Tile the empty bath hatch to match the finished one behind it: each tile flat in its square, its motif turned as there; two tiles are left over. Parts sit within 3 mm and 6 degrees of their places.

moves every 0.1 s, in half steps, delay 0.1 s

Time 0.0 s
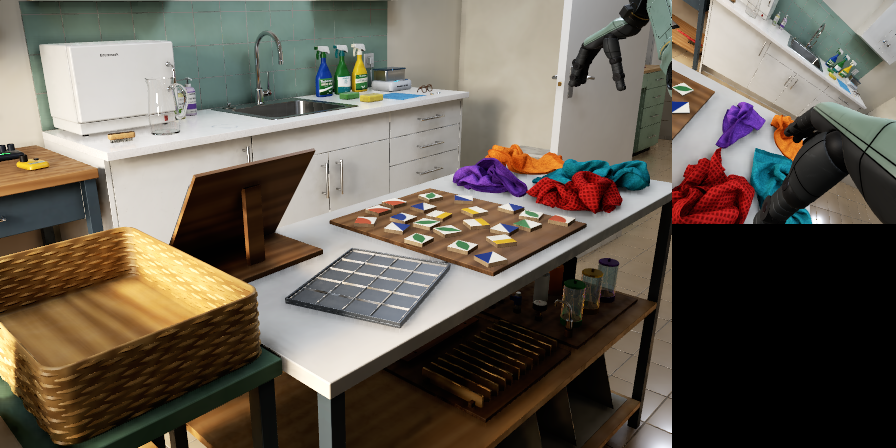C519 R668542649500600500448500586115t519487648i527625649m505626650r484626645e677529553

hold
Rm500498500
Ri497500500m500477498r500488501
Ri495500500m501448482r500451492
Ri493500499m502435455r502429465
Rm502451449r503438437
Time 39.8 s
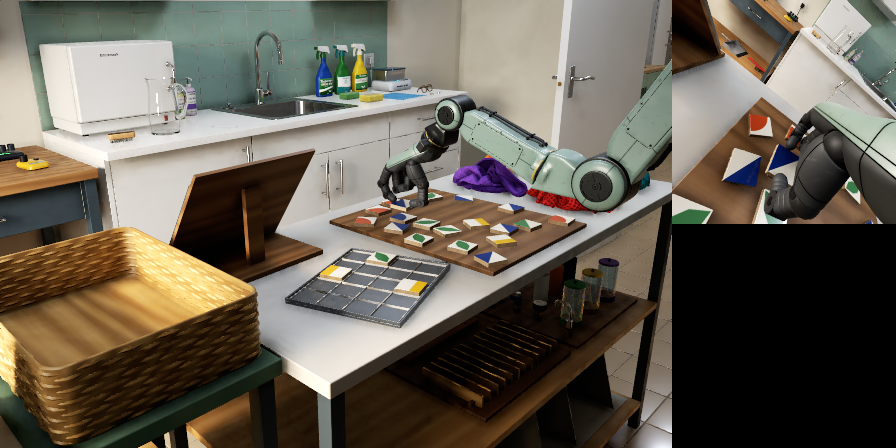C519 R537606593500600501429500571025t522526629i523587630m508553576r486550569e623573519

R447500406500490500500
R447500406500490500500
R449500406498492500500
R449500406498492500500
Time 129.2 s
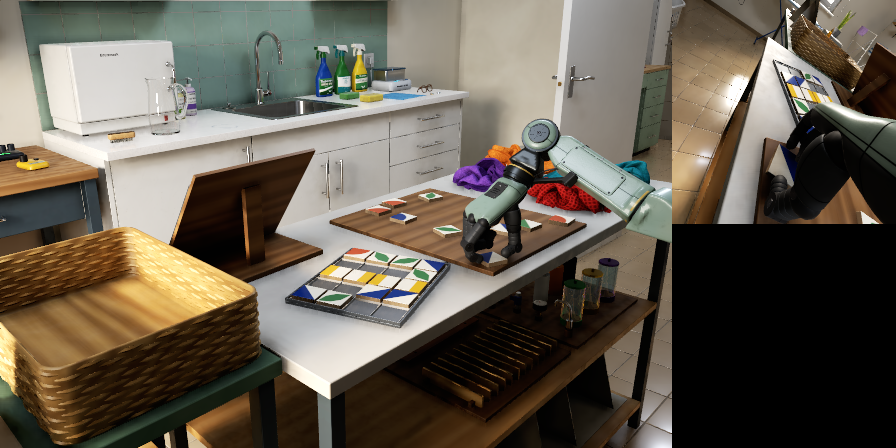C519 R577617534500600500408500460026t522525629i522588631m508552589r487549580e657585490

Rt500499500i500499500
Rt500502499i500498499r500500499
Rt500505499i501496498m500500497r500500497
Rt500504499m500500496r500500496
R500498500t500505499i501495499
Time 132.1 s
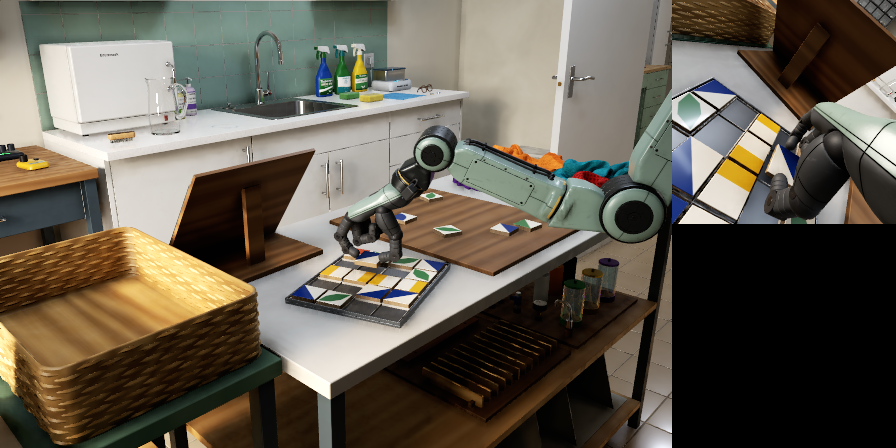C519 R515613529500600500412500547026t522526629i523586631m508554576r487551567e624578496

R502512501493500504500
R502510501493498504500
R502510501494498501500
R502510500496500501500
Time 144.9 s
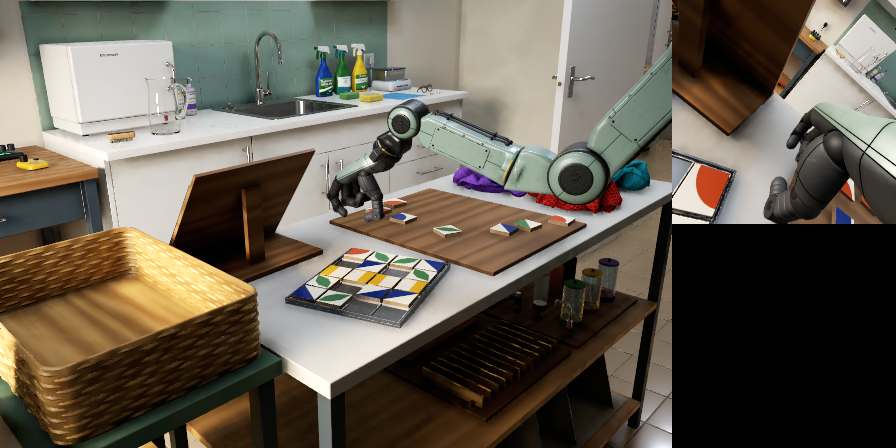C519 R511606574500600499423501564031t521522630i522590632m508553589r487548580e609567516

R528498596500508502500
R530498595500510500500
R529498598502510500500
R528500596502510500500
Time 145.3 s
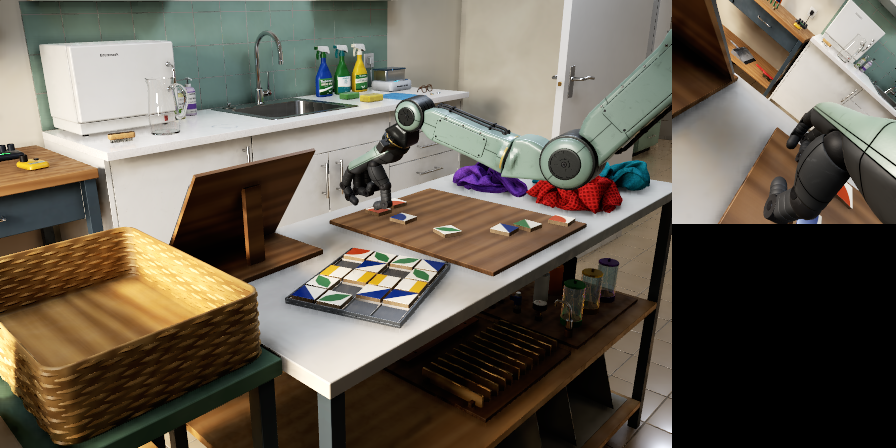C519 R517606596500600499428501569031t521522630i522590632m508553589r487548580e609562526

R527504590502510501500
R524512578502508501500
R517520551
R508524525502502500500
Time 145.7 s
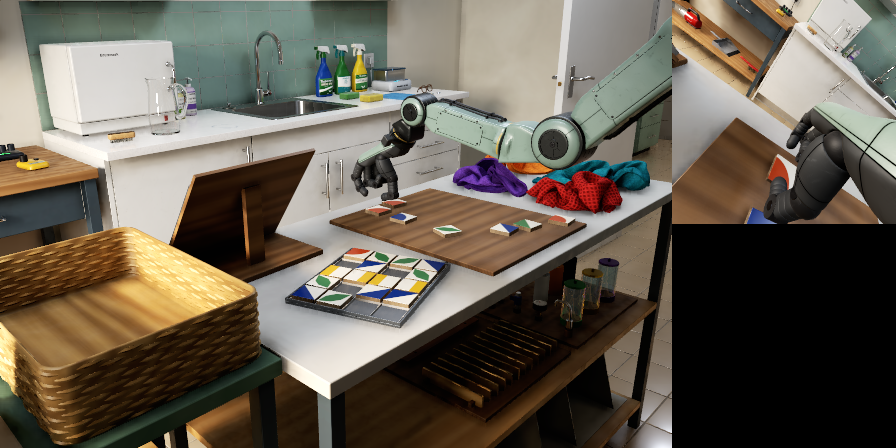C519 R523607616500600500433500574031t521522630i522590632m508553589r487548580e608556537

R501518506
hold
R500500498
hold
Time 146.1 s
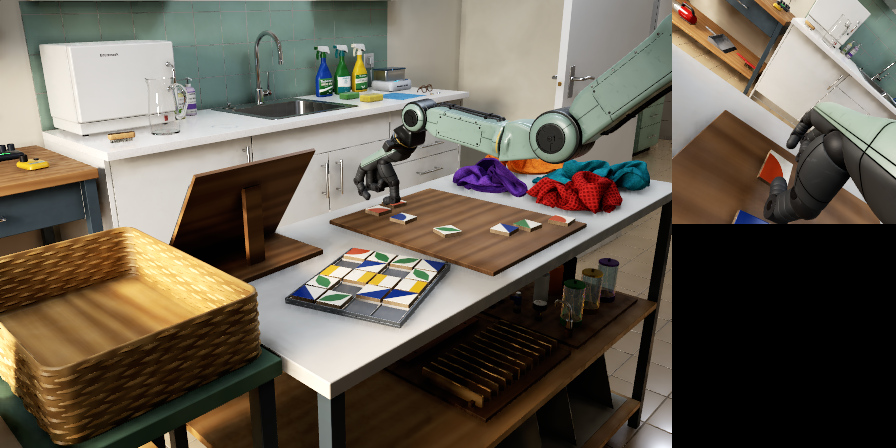C519 R524611619500600500433500575031t521522630i522590632m508553589r487548580e608554539

R500502500
R500510500
R500520500
R500522500
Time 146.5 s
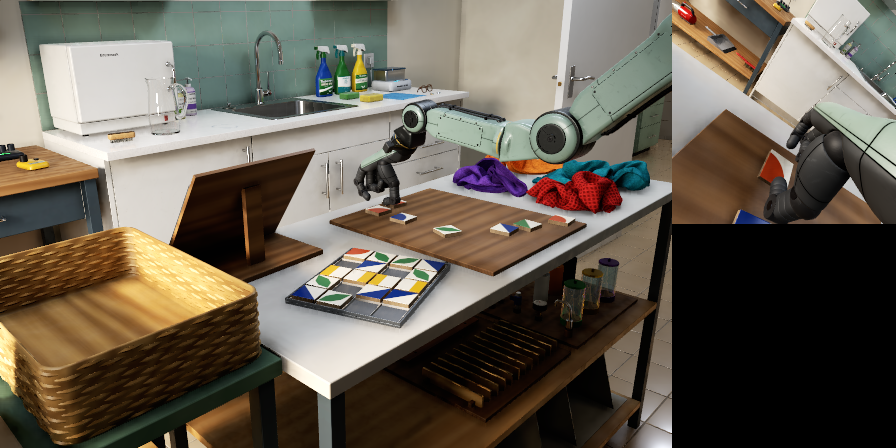C519 R524612619500600500433500575031t521522630i522590632m508553589r487548580e608555538

R500520500
R500516500
R500510500
hold
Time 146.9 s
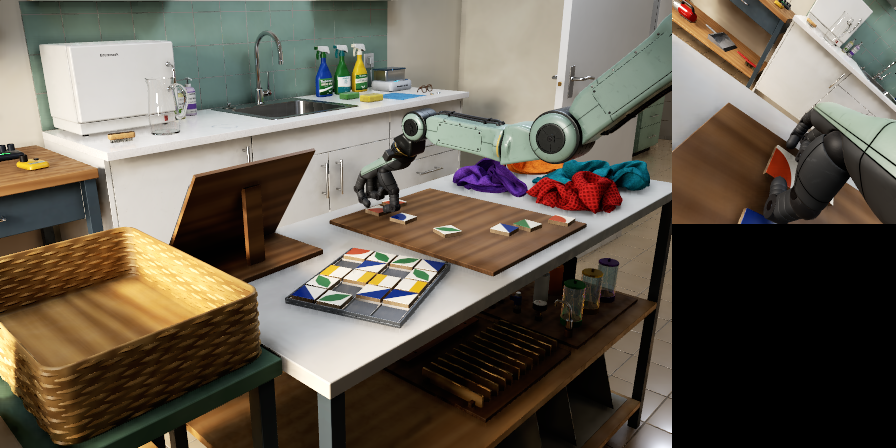C519 R524616619500600500433500575031t521522630i522590632m508553589r487548580e608554539

R500500500
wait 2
Rt501504499i501497499
Rt501505499i501495499
hold
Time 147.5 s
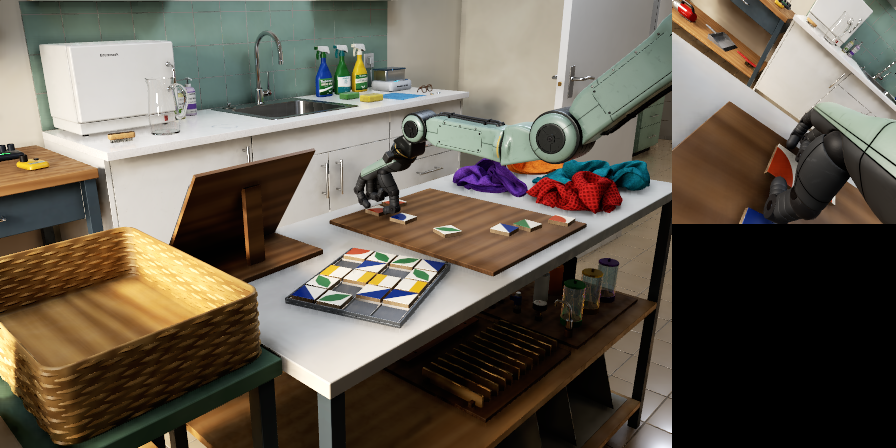C519 R524617619500600500433500575030t521522630i522590632m508553589r487548580e608554538

Rt499498500i500496499
Rt499499501i500498499
Rt500501500i501497498m500500498r500500498
R502490500i500497499m500499496r500500496
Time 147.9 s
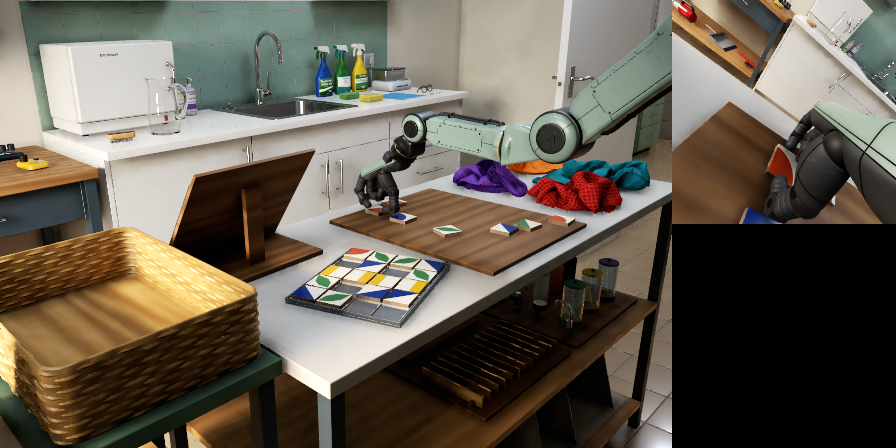C519 R524617619500600500433500575026t521523629i522585630m508553589r487548580e608554538

R501474498t501504498i501496499
R499460482t500504498i500495499m500500496r500500496
R498452453500496500500t500505498i501494499m500500496r500500497
R498460426500492500500i501493498m500500496r500500497
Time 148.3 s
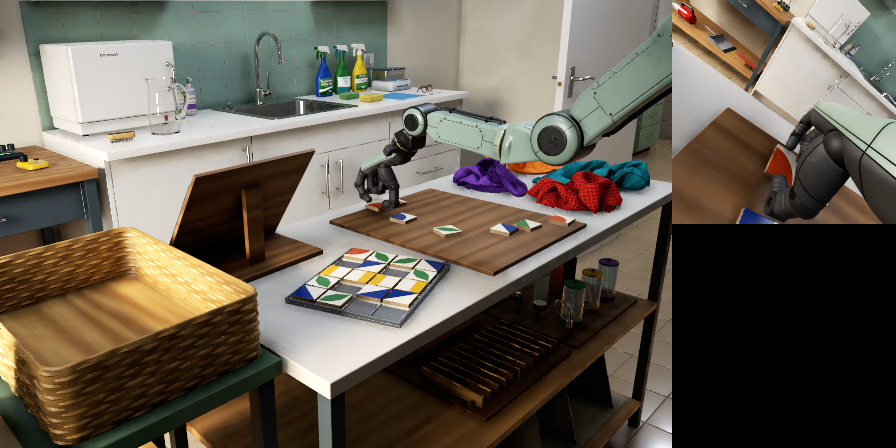C519 R524612618500600500433500575025t522525629i522586630m508552585r487548576e609556537

R497478406498492500500t500505498i501492498m500500496r500501497
R498496395498492499500
R498502393500492498500m500500496r500501497
R496502394498492499500
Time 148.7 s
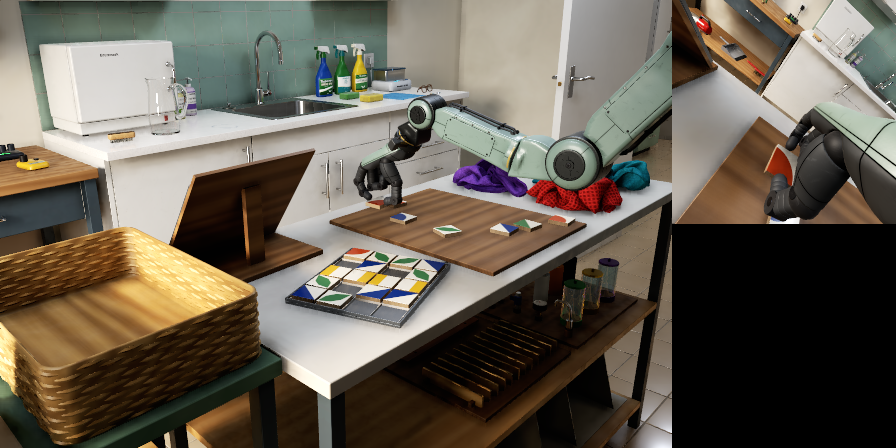C519 R524606598499600501429499571025t522525629i522586631m508552580r487549572e613566525

R496502394498490499500m500501497r500501497
R496500394498490499500
R498500393498492499500
R497502391500492498500t499505498m500501499r500502499
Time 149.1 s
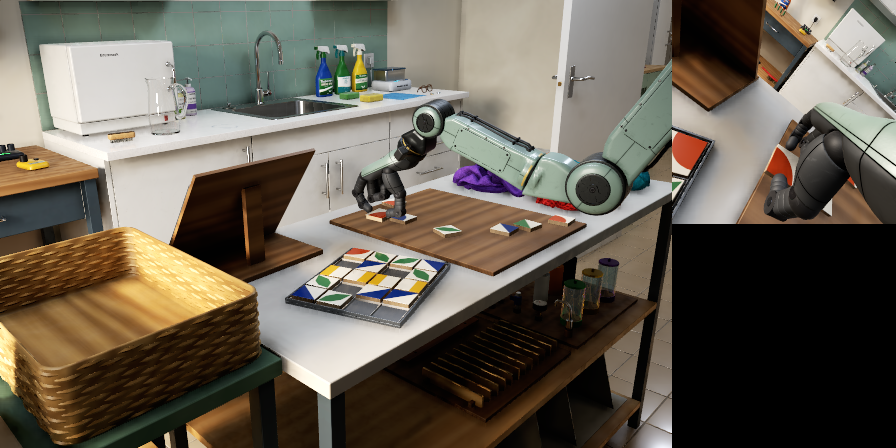C519 R523606575499600501425499566025t522525629i522586631m508553577r487550569e618573513

R497502391500492498500
R496500394498492500500
R496502394498492500500
R498502393498490499500
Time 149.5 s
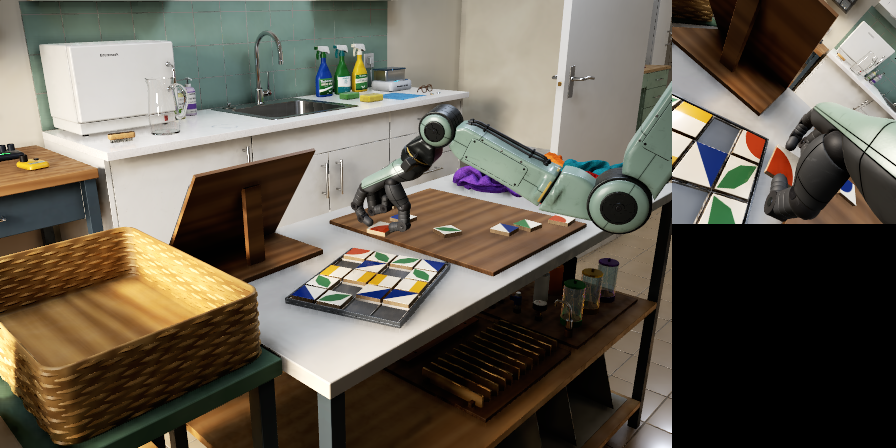C519 R522606551499600501421499562026t522525629i522586631m508554576r487552568e623577502

R498500395498490499500
R496500396498492499500
R496500394498492499500
R498500393500492500500
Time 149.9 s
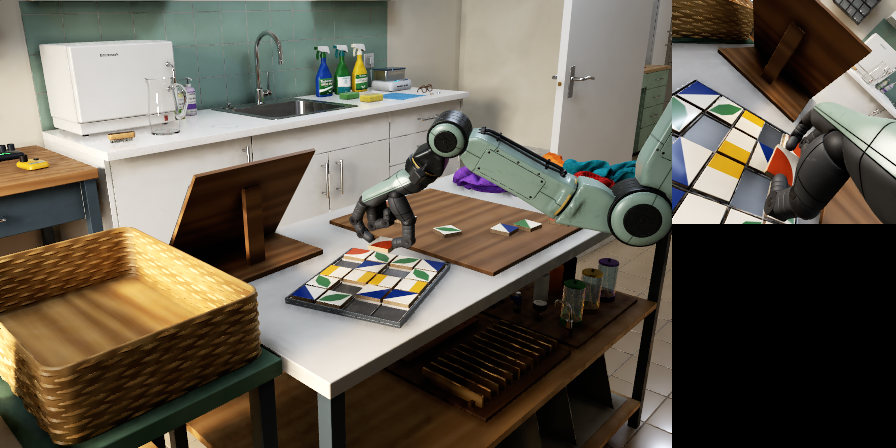C519 R522606527500600500417500556026t522525629i522586631m508554576r487552568e627580494

R496500396500492500500
R498502395498492499500
R498500395498492499500
R497504400498492500500
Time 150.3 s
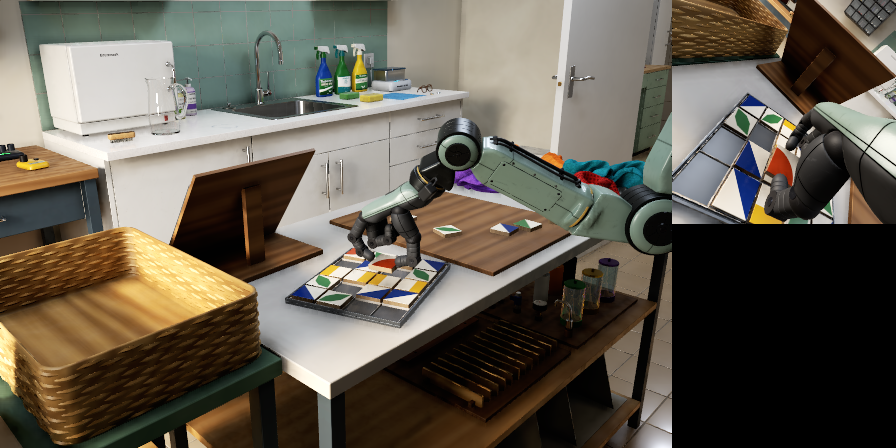C519 R521606504500600501414500551026t522525629i522586631m508554576r487552568e629581488

R497514406498492500500
R498524428500492500500
R498532461
R499530488
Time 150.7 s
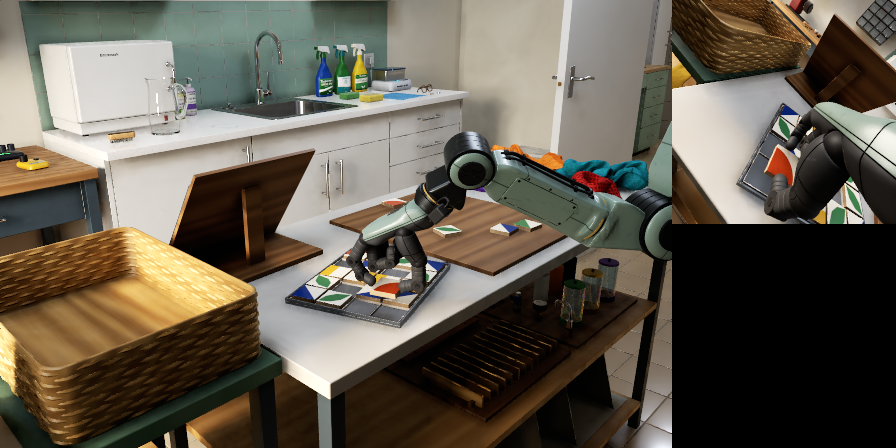C519 R520609484500600501411499546026t522525629i522586631m508554576r487552568e630581483

hold
hold
R500500500498500500500
hold
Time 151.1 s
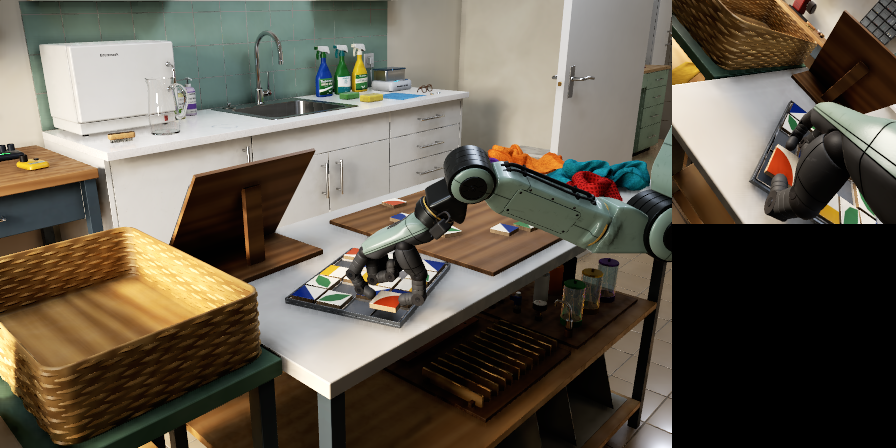C519 R520613482500600501411500546026t522525629i522586631m508554576r487552568e631581482

hold
R502506501496500501500
R504512499493498504500
R504516499493498504500
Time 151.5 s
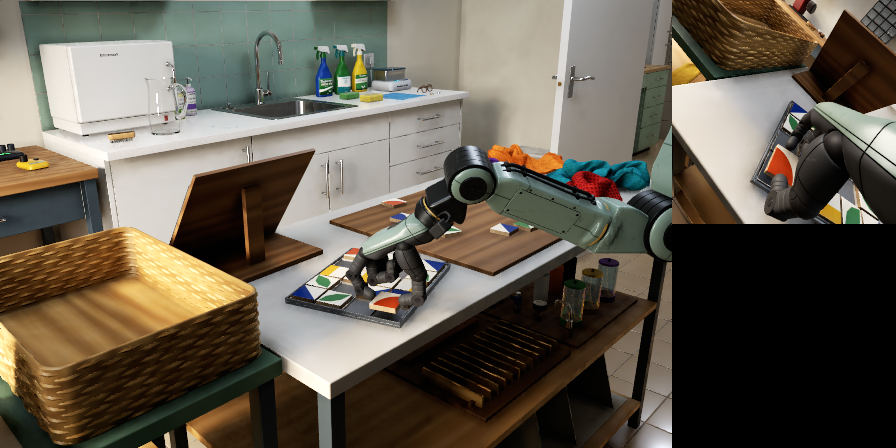C519 R520614482499600499411500546026t522525629i522586631m508554576r487552568e631581483

R502514501495500503500
R500510502
R500508500
R500506500
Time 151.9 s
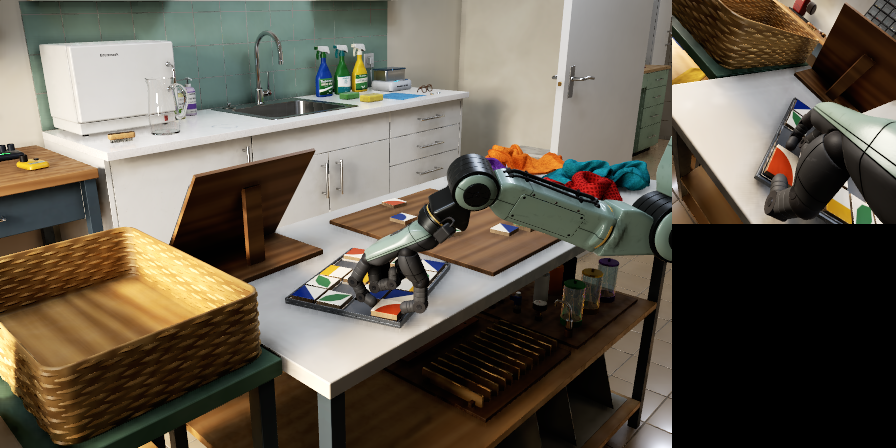C519 R521617482497600495411500545026t522525629i522586631m508554576r487552568e634582484

hold
hold
R500502500t499504499i501494498
Rt500501499i501498499
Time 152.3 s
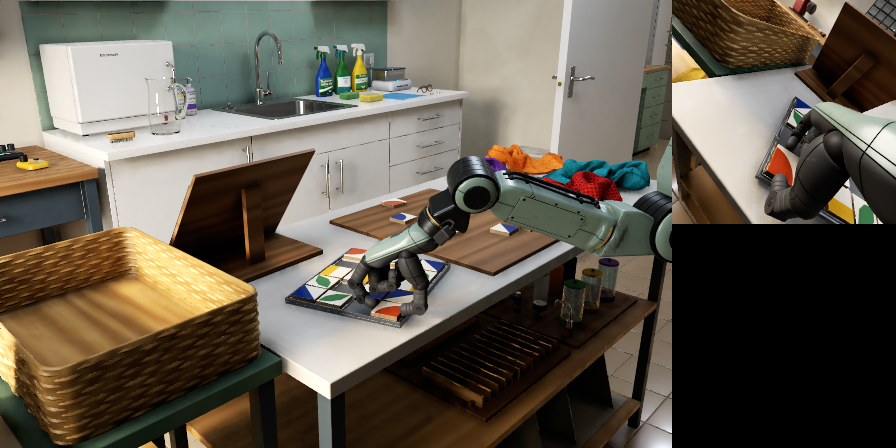C519 R521618482497600495411500545026t522525629i522586631m508554576r487552568e634582484

Rt500499500i500501500
R500500500
R500494500t500498500
R500486500i500502500
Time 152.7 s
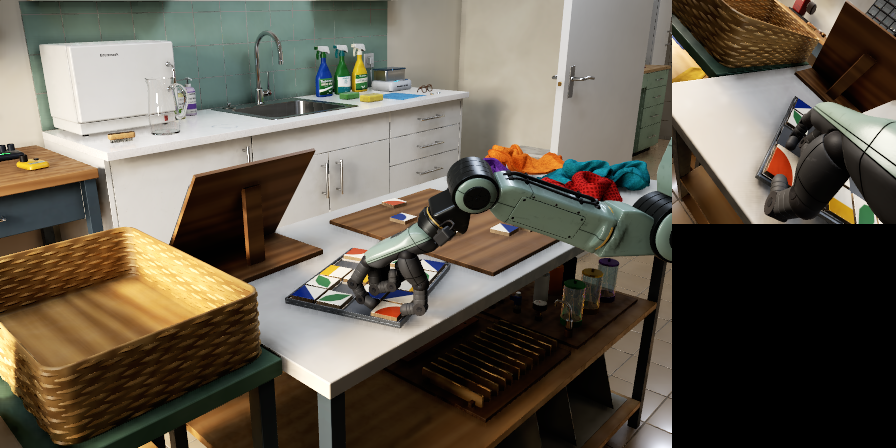C519 R521618482497600495411500545027t522525629i522586631m508554576r487552568e634582484

R502470501t499496502i499505501m500499505r500498504
R508456508t499498501i499504501m500500507r500497507
R531454531500502500500t500499501m500500507r500497508
R555460554500504500500m500500507r500498507
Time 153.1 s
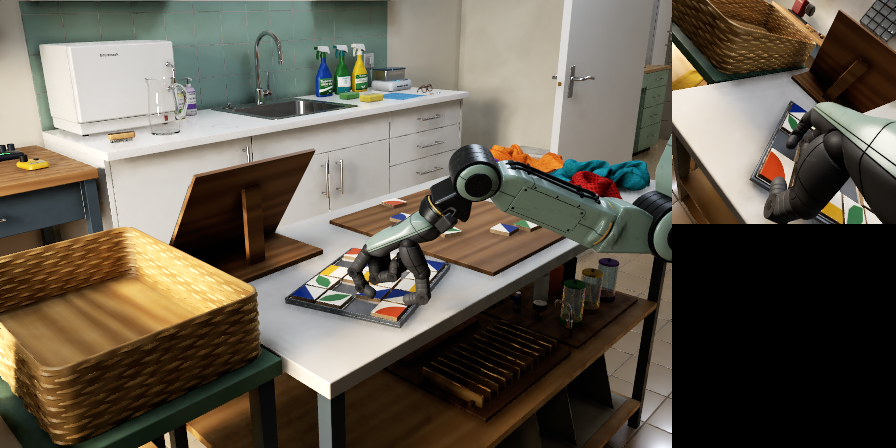C519 R521612482497600495411499545032t521521631i522590632m508553580r487550571e634582484

R572478571500504498500m500499506r500499505
R575494576501504498500m500499505
R575500578501506498500r500500502
R577502577501506498500m500500502
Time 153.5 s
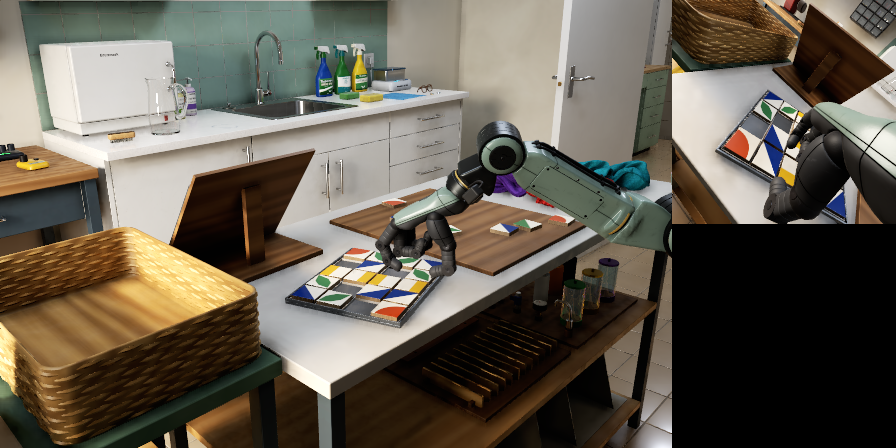C519 R536606497497600495412499548031t522522631i521591632m508553588r487548579e645584487

R577502577501506498500
R577500577
R577500577502504500500
R577502577503506497500
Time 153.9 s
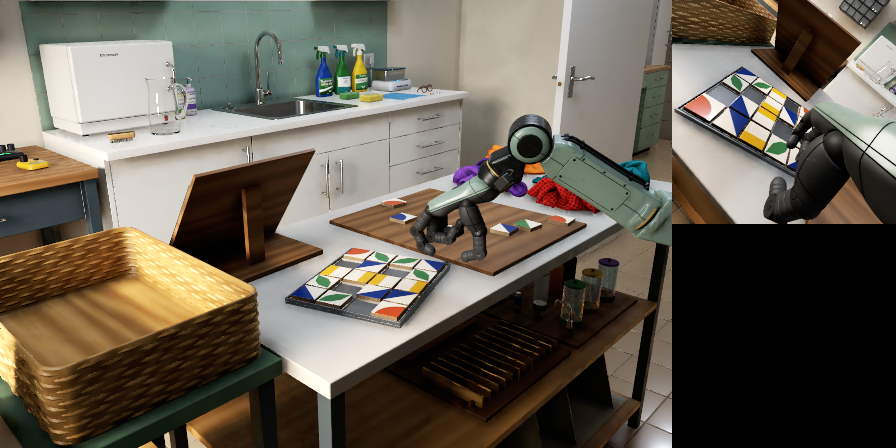C519 R553606514497600495414500551031t522522631i521591632m508553590r487548579e659585486

R575500576503506497500
R575500576501506498500
R575502576501506498500
R574500574504506499500
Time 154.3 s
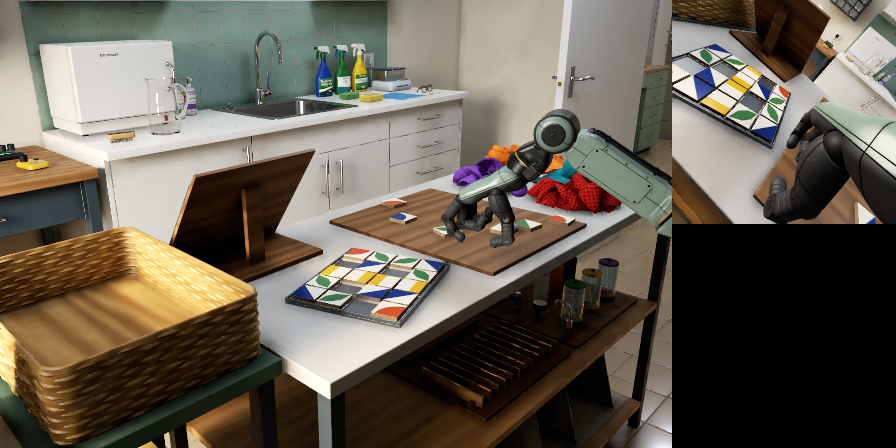C519 R570606531498600496416500554031t522522631i521591632m508553590r487548579e667585482

R572500571503506497500
R569500569
R570502571501504498500
R571502575501506498500
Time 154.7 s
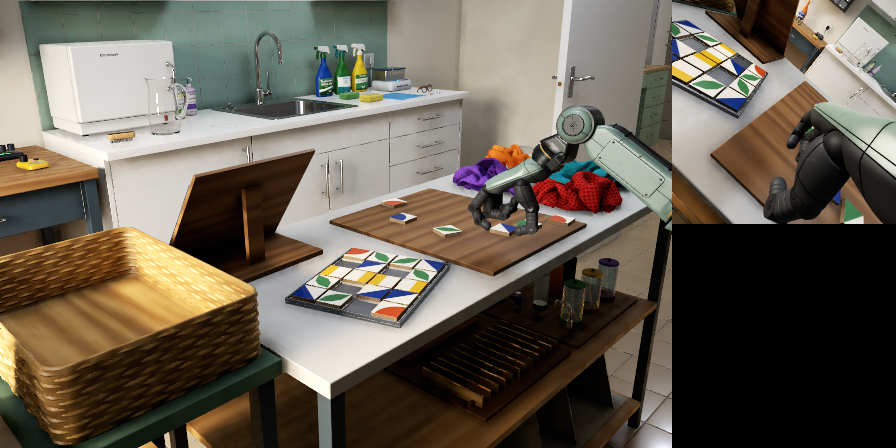C519 R585606545498600497418500557031t522522631i521591632m508553590r487548579e668585477

R573500574503506497500
R575500576503506497500
R577500577501506498500
R575500578501506498500
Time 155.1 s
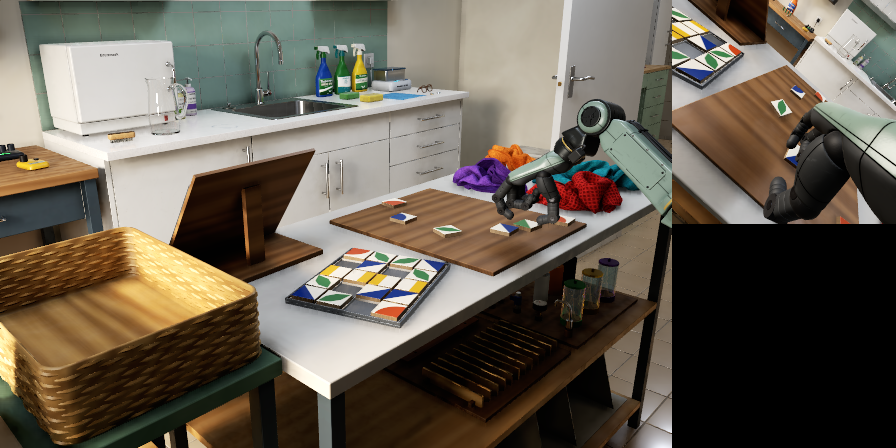C519 R603606563498600499420499561031t522522631i521591632m508553590r487548579e663585479

R575500578
R575500578501504496500
R573502576501506496500
R570508571501506498500
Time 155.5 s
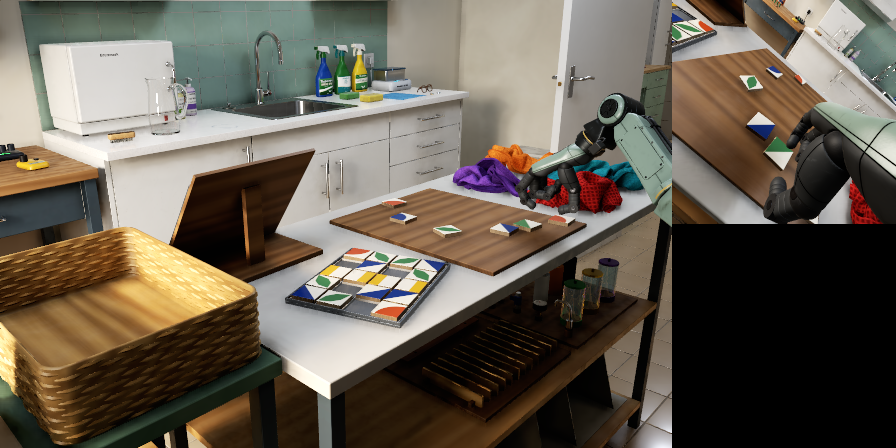C519 R620606580499600499422500563031t522522631i521591632m508553590r487548579e659585489

R553516553
R528526530501502498500
R511522512
R503510503
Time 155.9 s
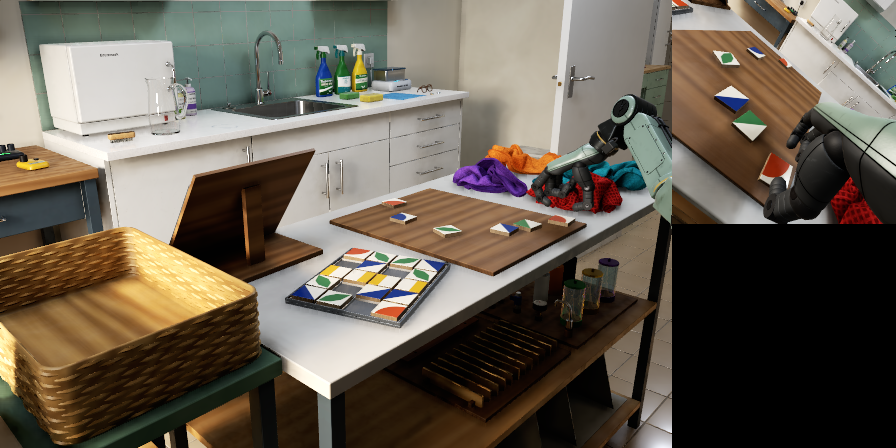C519 R632610592499600499424500565031t522522631i521591632m508553590r487548579e659585497

hold
hold
hold
R498510499
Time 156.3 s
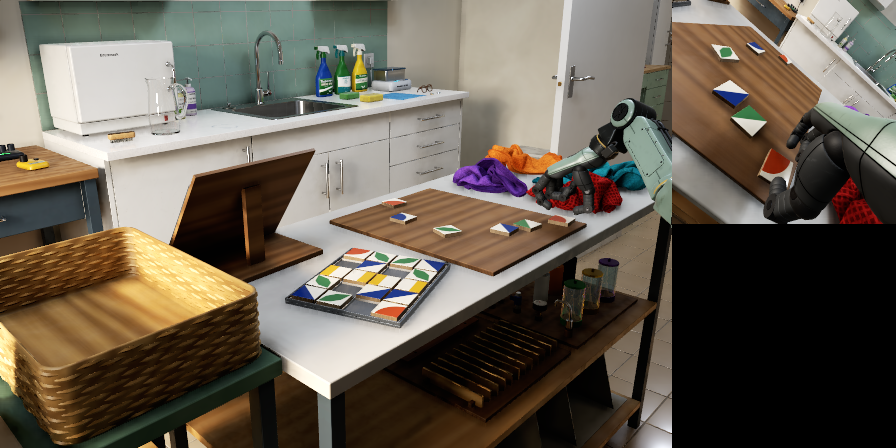C519 R632611593500600500424500565031t522522631i521591632m508553590r487548579e659585497

R498520499
R500522500
R500520500
R500516500
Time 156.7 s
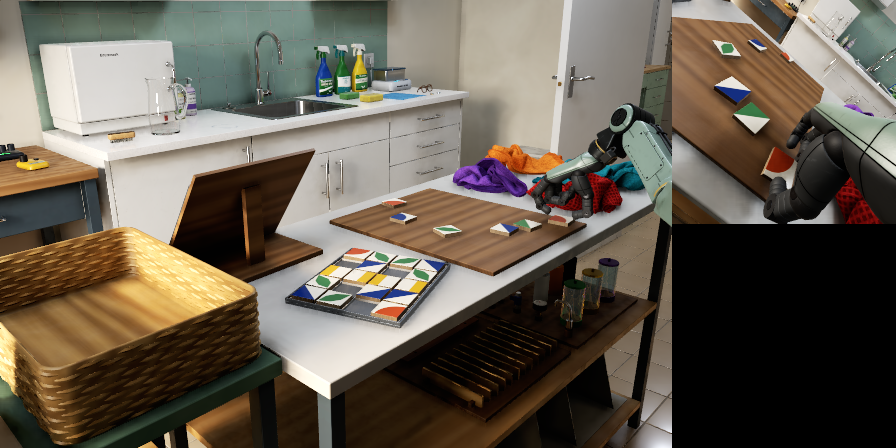C519 R632614592500600500424500565031t522522631i521591632m508553590r487548579e659585496

R500510500
hold
R500502500
hold
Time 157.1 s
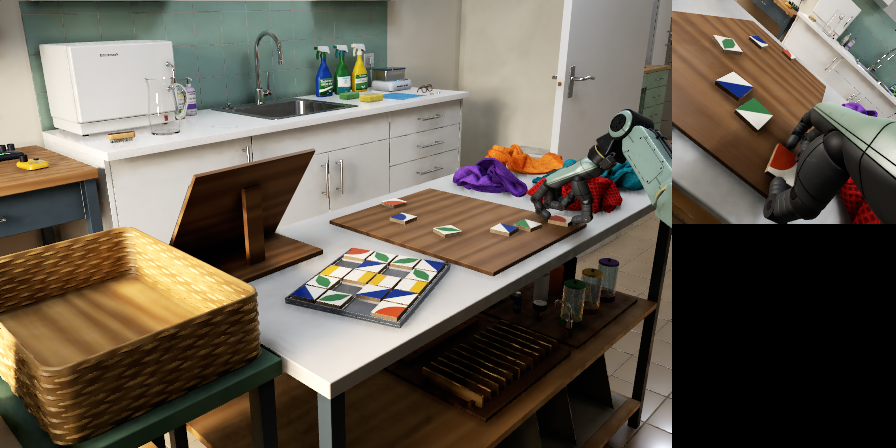C519 R632617592500600500424500565031t522522631i521591632m508553590r487548579e659585495

hold
Rt500502498i500498498
Rt501505498i501495498
Ri501495499
Ri500495500
Rt499497501i500500501
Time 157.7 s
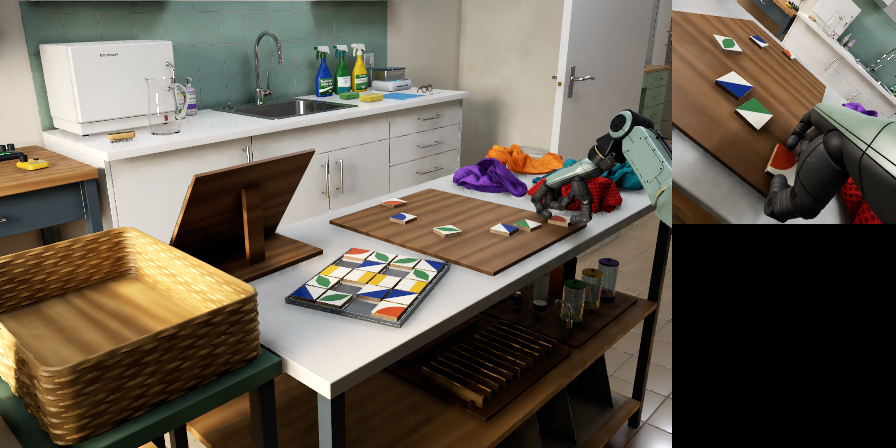C519 R632617592500600500424500565026t522525629i522587630m508553590r487548579e659585495

Rt499500500i500498499m500500499
R500498500t499502500i500497498m500500496r500501497
R500482498r500500496
R495464495t501504499i501496500m500500496
R471452483502498500500t501505498i501495499m500500496r500500497
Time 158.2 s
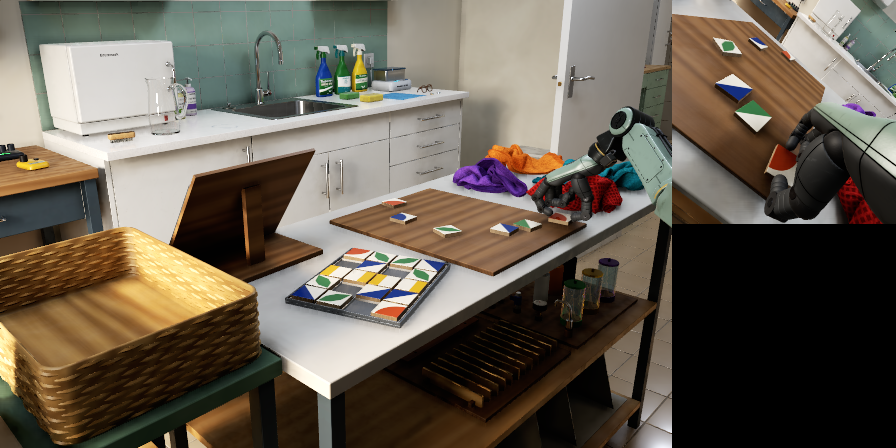C519 R632614592500600500424500565026t521524630i522585630m508553586r487549576e659585495

R446452464500496500500i501494499m500500496r500500497
R428470450500494500500t500506498i501493498m500500496r500500497
R416490445500494500500i501492498m500500496r500501497
R413498442498494500500m500500496r500501497
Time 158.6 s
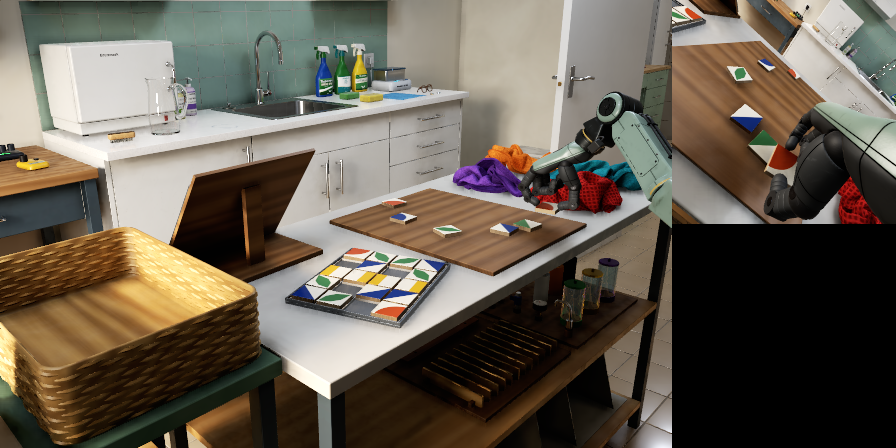C519 R619606584501600501422500563025t522525629i523586631m508553581r487548573e659585493

R413500442499494502500
R413502442500494502500m500501497r500501497
R413500442500494502500
R411500442499494502500
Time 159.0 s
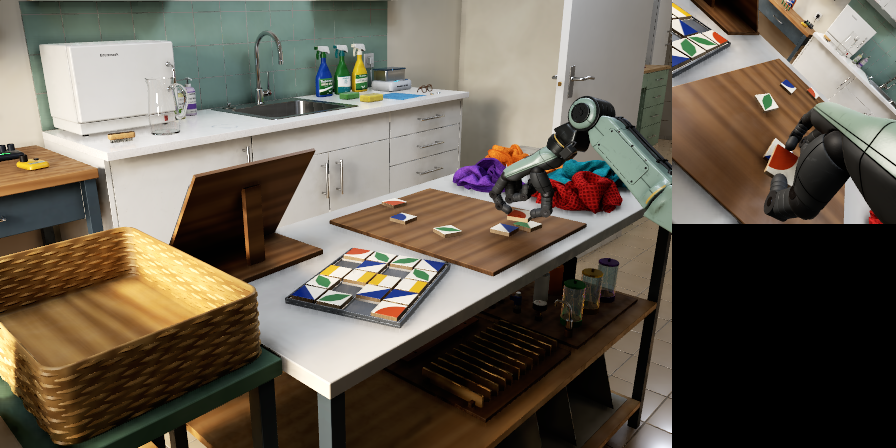C519 R599606571501600501420501560025t522525629i523586631m508553577r487550570e659585487

R411500442499494502500m500500499r500501498
R413500442499494502500
R413500442499494502500
R411500442500494502500
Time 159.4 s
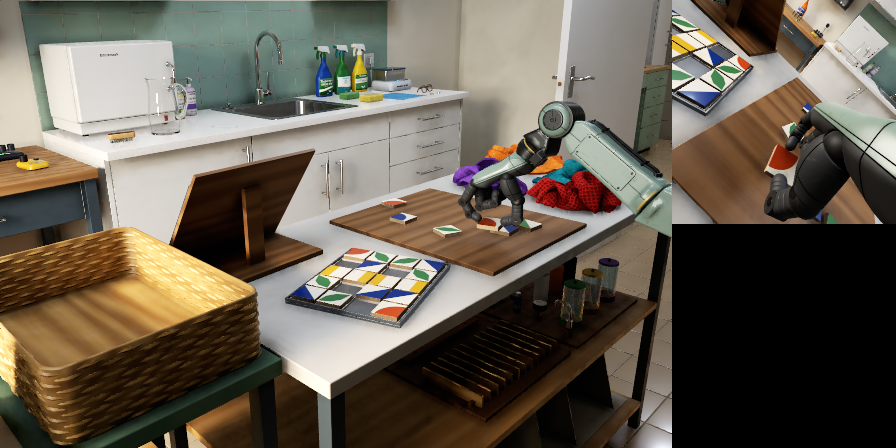C519 R582606559501600500417501556026t522525629i523586631m508554576r487551567e659585487

R411500442500494502500
R413500442499494502500
R413500442499494502500
R411500442499494502500
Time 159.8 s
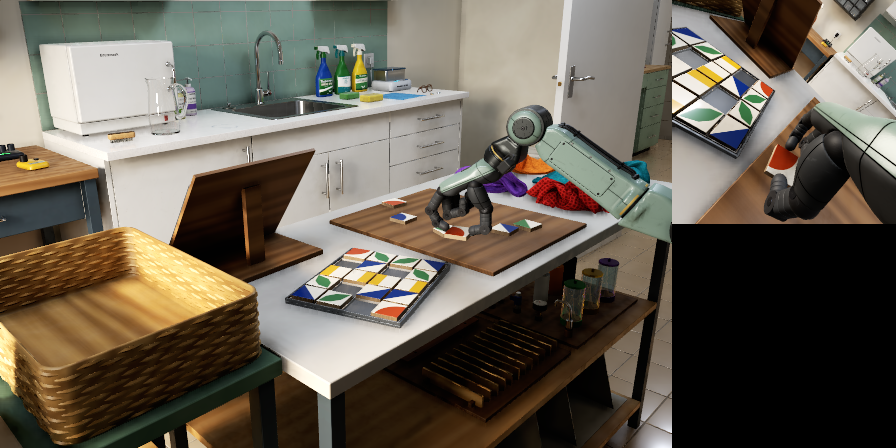C519 R560606544501600500415500552025t522525629i523586631m508554576r487551567e654585490

R411498442499494502500
R411498442498494500500
R413502444500494500500
R418510446500494502500
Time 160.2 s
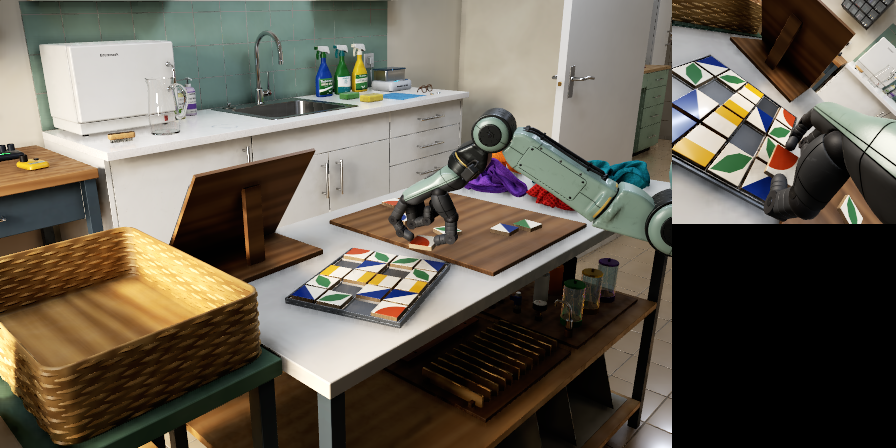C519 R540606531501600500413501549025t522525629i523586631m508554576r487551567e643584493

R430520454
R458528472499496502500
R483532490
R496522501
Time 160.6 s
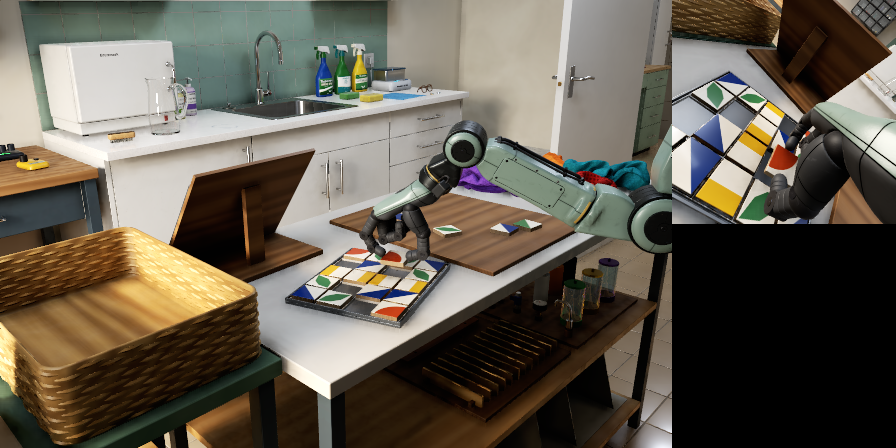C519 R527611523501600500411501546025t522525629i523586631m508554576r487551567e634582493

hold
hold
hold
R502506500497500503500
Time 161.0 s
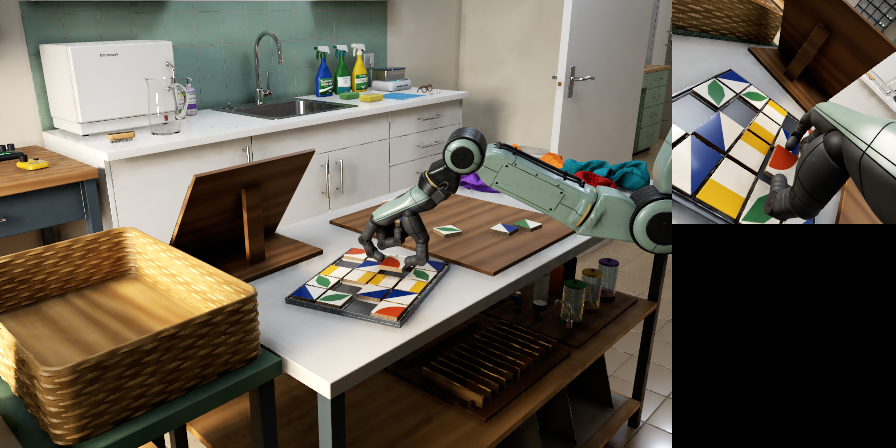C519 R527613523500600500411500546025t522525629i523586631m508554576r487551567e635582493

R502512501493500504500
R502512501491500504500
R500510502493500504500
R500510502
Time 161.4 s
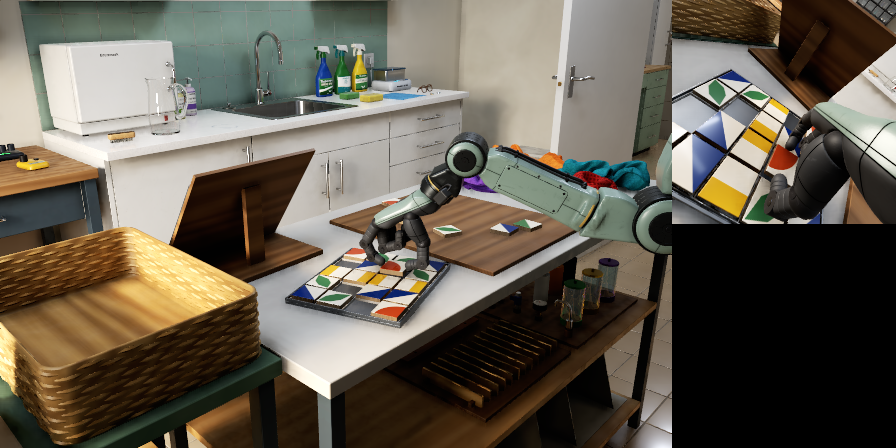C519 R527615523497600495411500546025t522525629i523586631m508554576r487551567e637583493

R500508500498500500500
R500504500
hold
hold
R500502500t500504499i501494498
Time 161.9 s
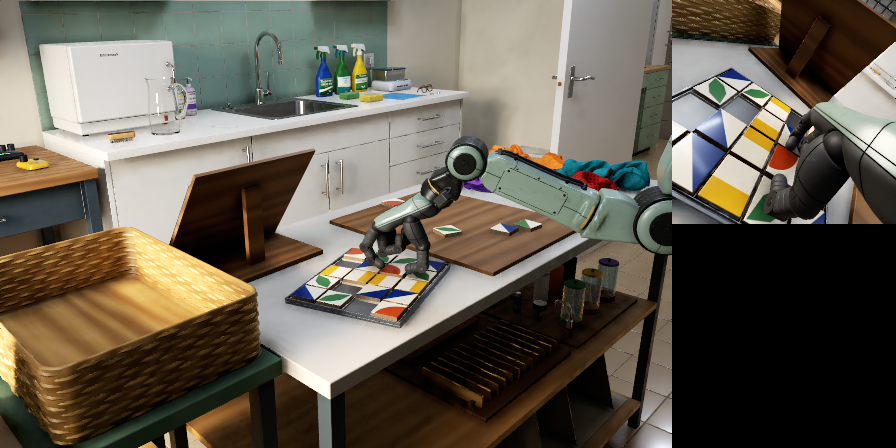C519 R527617523497600493411500546025t522525629i523586631m508554576r487551567e637583493

Rt500501499i500498499
Rt500499500i500501500
R502498500
R500494500t500498500i500502500
R500488500t499497500i499504500m500499504r500499504
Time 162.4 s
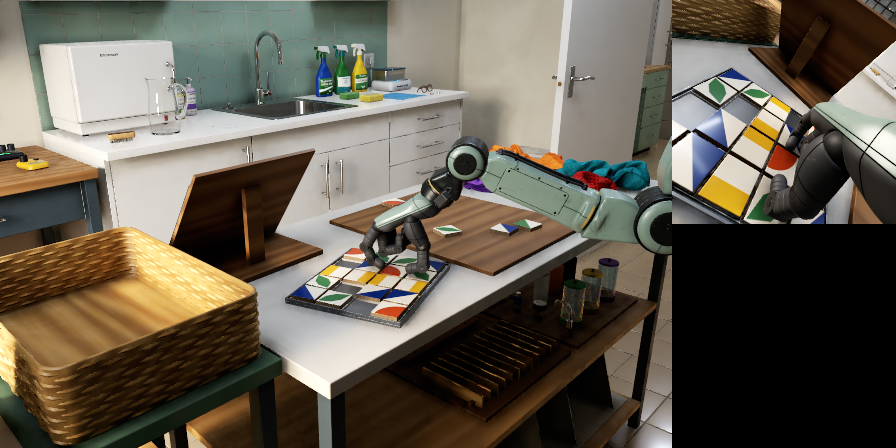C519 R527617523497600493411500546027t522524629i523586631m508554576r487551567e637583493

R502474501t499497501i499504501m500499508r500497507
R508460506t499499501m500498509r500498509
R529456524500502500500m500500507r500499507
R550462543502506500500m500500506r500500505
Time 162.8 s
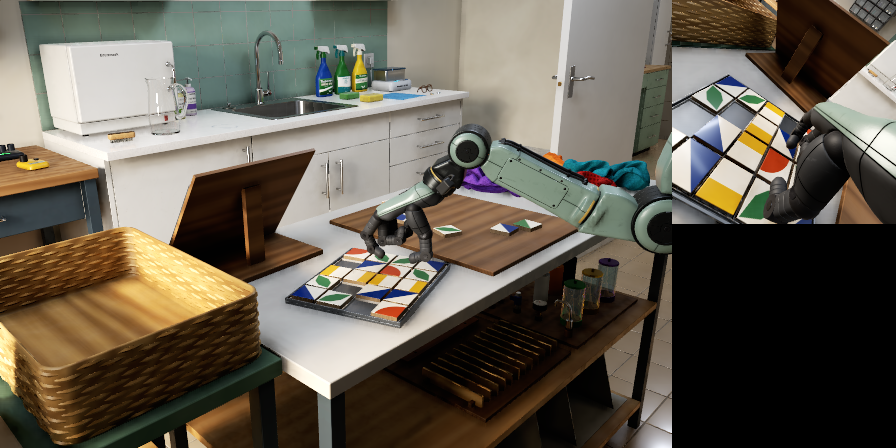C519 R529610524496600494411500546030t521522630i522590632m508552584r487549575e637583493

R568478555501508498500r500500503
R575494561501508498500r500500502
R576500563501508498500
R576500563503508497500m500500501r500500501
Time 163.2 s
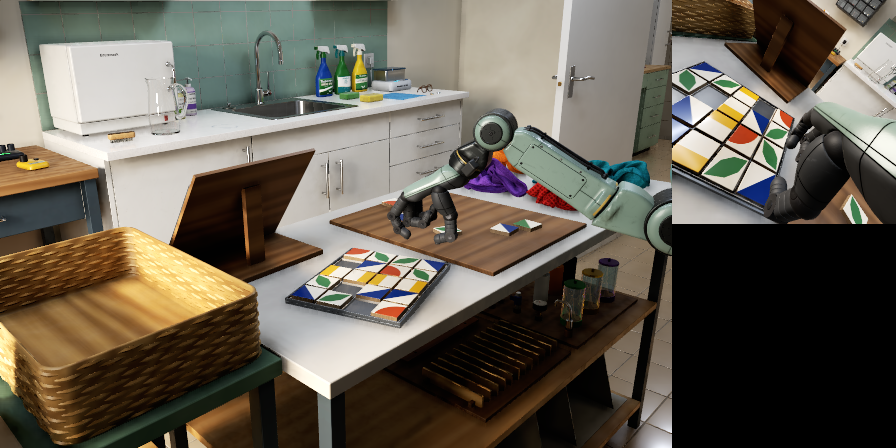C519 R544606537497600495414500551030t521522630i522590632m508552589r487549579e644584494

R576500563503508497500
R576500563501510498500
R576502563501510498500
R576500563503508497500
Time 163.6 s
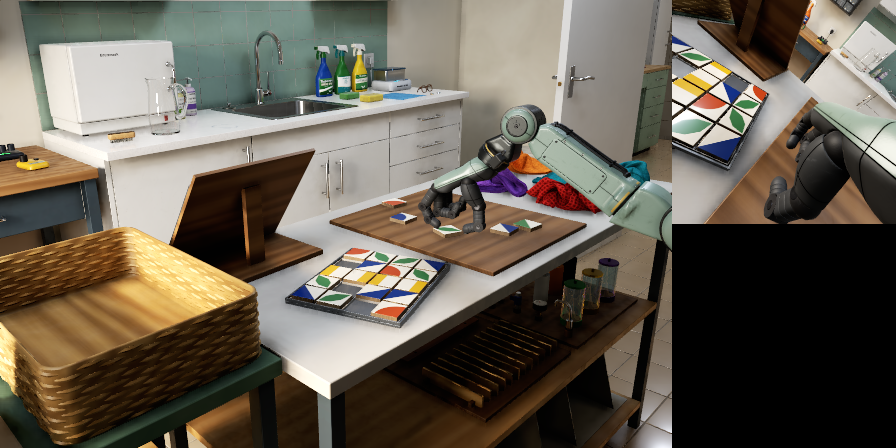C519 R561606551497600496418500557030t521522630i522590632m508552590r487549580e651585492

R576500563503508497500
R574500564503508497500
R576502563503508497500
R575502561503508497500
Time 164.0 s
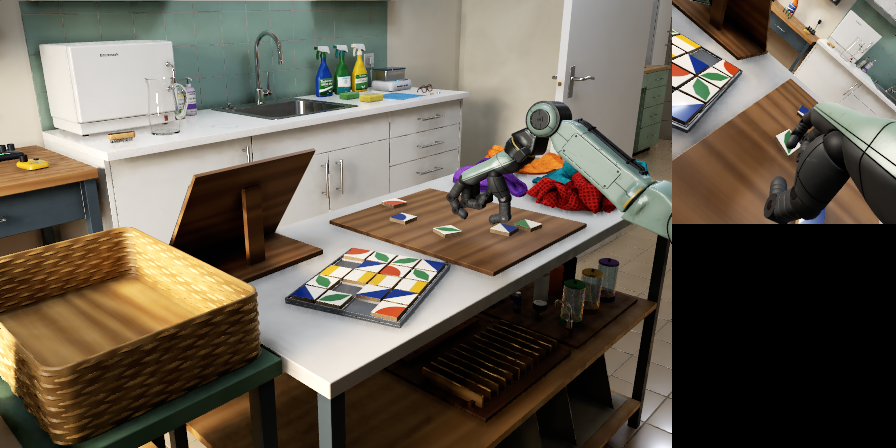C519 R578606565498600498421499561030t521522630i522590632m508552590r487549580e655585491

R570506557503508495500
R560512551501508496500
R539522533501506498500
R518526516
